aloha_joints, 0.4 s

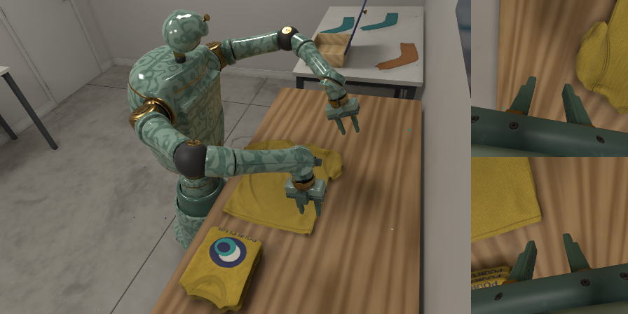R joints 112 35 -119 80 -103 75 -69, 605 -247 145, 17 0 -98, 98 0 17, 41. L joints 110 23 -115 75 -112 69 126, 659 153 170, 39 -2 -92, -92 -1 -39, 41. Torso joints 308. Base. Camera 730 -862 947, -37 65 -66, 91 40 -13
[1.917, 0.407, -1.999, 1.302, -1.947, 1.198, 2.198, 0.38, 1.947, 0.613, -2.076, 1.397, -1.804, 1.317, -1.201, 0.38, 0.308, 0.000, 0.000, 0.000]

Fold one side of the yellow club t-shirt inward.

[1.792, 0.290, -1.955, 1.094, -1.827, 1.225, 2.059, 0.42, 1.829, 0.514, -2.077, 1.238, -1.741, 1.346, -1.285, 0.38, 0.308, 0.000, 0.000, 0.000]
